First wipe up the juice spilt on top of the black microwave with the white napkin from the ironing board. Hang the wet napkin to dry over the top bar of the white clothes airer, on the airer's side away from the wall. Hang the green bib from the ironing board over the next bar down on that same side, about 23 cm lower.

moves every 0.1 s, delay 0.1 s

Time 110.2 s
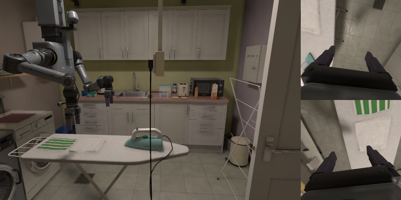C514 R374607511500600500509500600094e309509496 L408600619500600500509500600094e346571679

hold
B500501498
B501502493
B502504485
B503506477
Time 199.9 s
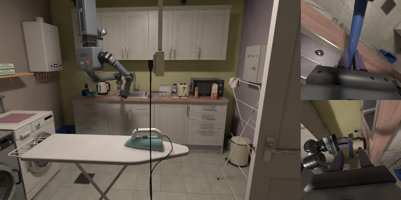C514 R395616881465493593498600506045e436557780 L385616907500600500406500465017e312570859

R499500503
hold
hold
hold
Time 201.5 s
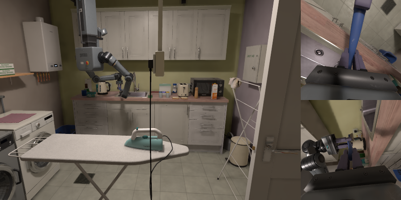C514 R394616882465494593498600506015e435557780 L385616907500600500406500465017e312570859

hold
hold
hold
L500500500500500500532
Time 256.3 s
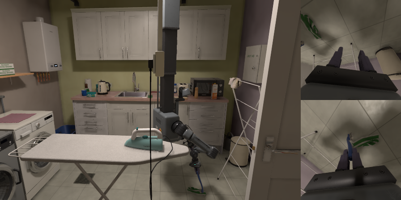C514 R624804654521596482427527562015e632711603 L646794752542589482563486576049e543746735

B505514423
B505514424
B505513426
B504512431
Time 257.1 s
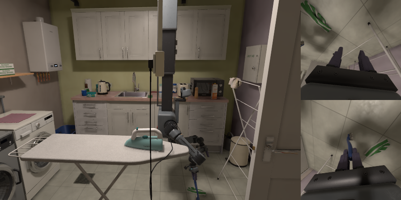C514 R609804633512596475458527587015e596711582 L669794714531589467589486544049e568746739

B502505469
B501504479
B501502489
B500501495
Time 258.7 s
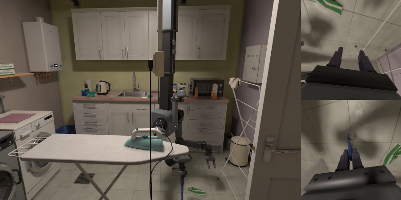C514 R570804619498596473508527596015e533711582 L662794659510589456599486493049e588746732

B493511423
B493511425
B494511428
B494510433
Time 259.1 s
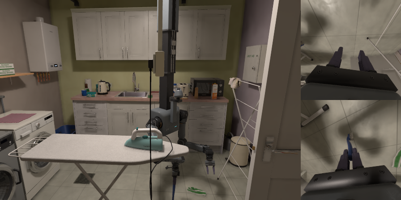C514 R551804620491596474530527591015e506711593 L650794637499589455594486470049e595746726

B494509439
B495508445
B496507453
B497506462
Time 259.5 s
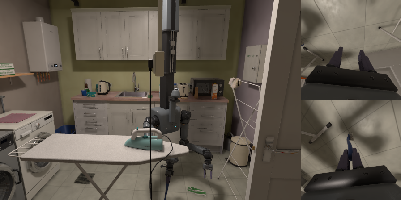C514 R537804624487596476545527585015e489711605 L638794624492589456588486455049e599746720

B497504472
B498503482
B499501491
hold
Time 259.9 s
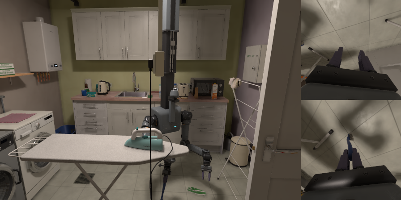C514 R532804626485596477550527582015e483711610 L633794619489589456585486449049e600746718

hold
L500502502501498500540
L500505506501495501540
L501510512502490502540
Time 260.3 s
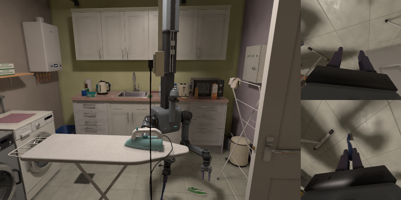C514 R532804626485596477550527582015e483711610 L633794620490589456587487452049e600747720

L500514517504486503540
L500516519504484503532
L500517519504484503500
L501517519504484503500
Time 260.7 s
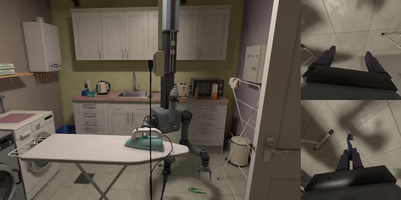C514 R532804626485596477550527582015e483711610 L633801628495592460596493473094e599747729

L501517519504483503500
L501517519505483503500
L501517520505484503500
L500516520504484503500
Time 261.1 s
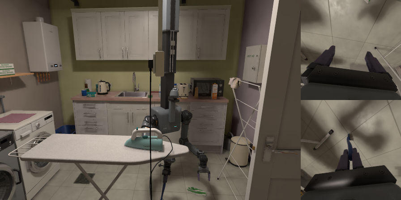C514 R532804626485596477550527582015e483711610 L634809637500594466600499498094e599747737

L499517520504483503500
L500517519505483503500
L500517519505483503500
L500516519504483503500
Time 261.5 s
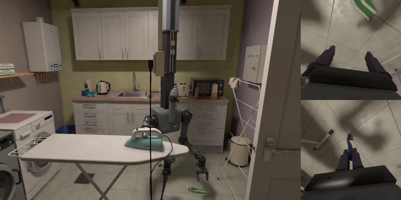C514 R532804626485596477550527582015e483711610 L634817646504596474597503524094e599746742

L500516520504484503500
L500517520504484503500
L499517520505483503500
L499517520505483503500
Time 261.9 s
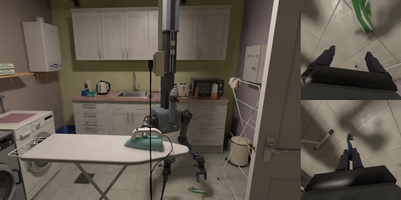C514 R532804626485596477550527582015e483711610 L634824655505598482587505549094e596746745

L500516519504484503500
L500516519504484503500
L499517520505483503500
L499517520505483503500
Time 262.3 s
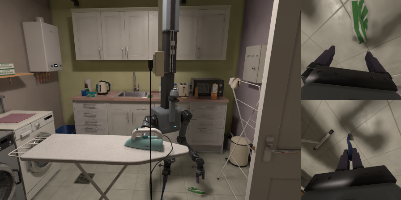C514 R532804626485596477550527582015e483711610 L634832663504599490572504570094e593745745

L499516520504484503500
L499516519504484503500
L499517519505484503500
L499519516504486502500
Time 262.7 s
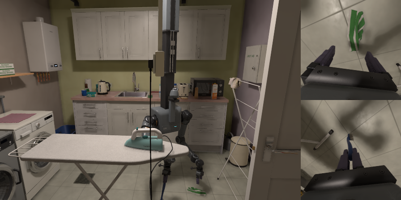C514 R532804626485596477550527582015e483711610 L634839672501600497552502586094e590745743

L499521511503490501500
L500525506501495501500
L500527502500498501500
L500527500
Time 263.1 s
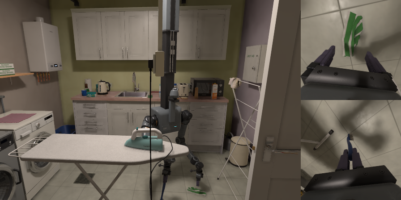C514 R532804626485596477550527582015e483711610 L633850676499600500543500590094e590746738

L500525499
L500519500
L500512500
L500505500
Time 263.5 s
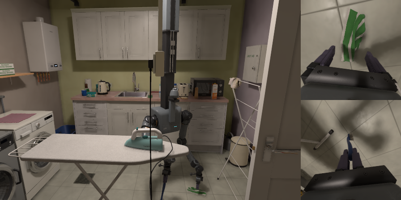C514 R532804626485596477550527582015e483711610 L633859675499600500543500590094e594747733

L500501501
hold
hold
L500503500
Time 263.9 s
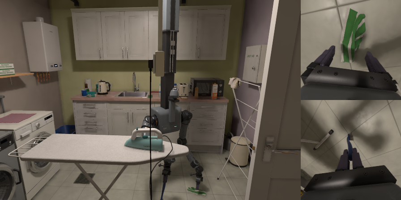C514 R532804626485596477550527582015e483711610 L633859675499600500543500590094e594747733

L500506500
L499511500
L498515500
L497518501
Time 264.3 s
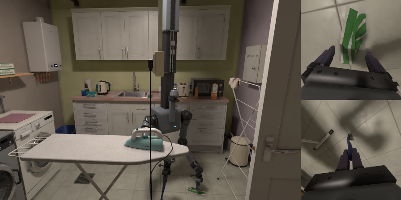C514 R532804626485596477550527582015e483711610 L633864676499600500543500590094e596747730

L497518501
L498518501
L498516500
L498511500
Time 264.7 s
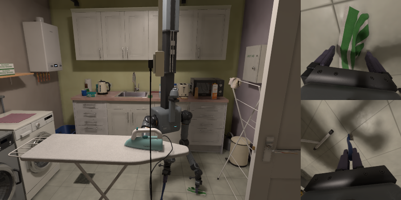C514 R532804626485596477550527582015e483711610 L632872676499600500543500590094e600747724

L499507500
hold
L500501501
hold
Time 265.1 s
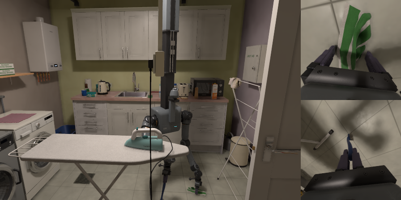C514 R532804626485596477550527582014e483711610 L632874676500600500543501590094e601747723

hold
hold
L499502500
L499505500
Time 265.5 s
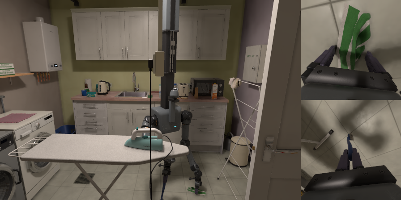C514 R532804626485596477550527582014e483711610 L631874676499600500543500590094e602747722

L500506500
L501505499
L501505499
L500506500
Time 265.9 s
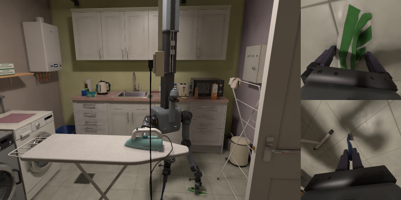C514 R532804626485596477550527582014e483711610 L631877676500600500543500590094e604747719

L500506500
L500500500
hold
hold
